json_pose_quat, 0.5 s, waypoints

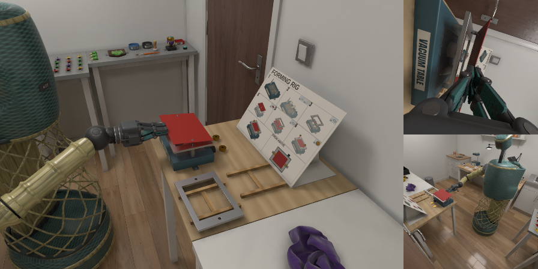R 702 -51 119, 84 54 -7, 5 4 100, 2. Base. Camera 1048 -918 706, -18 81 -55, 98 22 0
{"arm": {"position": [0.702, -0.051, 0.119], "rotation": [0.327, 0.348, 0.642, 0.600], "gripper": 0.002}, "base": [0.000, 0.000, 0.000]}

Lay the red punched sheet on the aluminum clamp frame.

{"arm": {"position": [0.703, -0.049, 0.107], "rotation": [0.328, 0.348, 0.640, 0.601], "gripper": 0.000}}
